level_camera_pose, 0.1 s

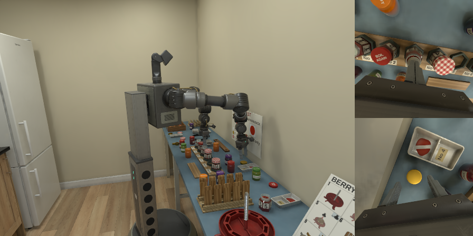R 451 631 1415, 9 99 -9, -65 -1 -76, 68. L 186 581 1561, 0 100 0, 12 0 -99, 0. Base. Camera 692, -1 22 97, 100 5 0
R613658604509599491435499424068 L547645640500600500512500401000 B500500500

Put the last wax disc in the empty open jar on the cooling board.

R613663604509599491436499423068
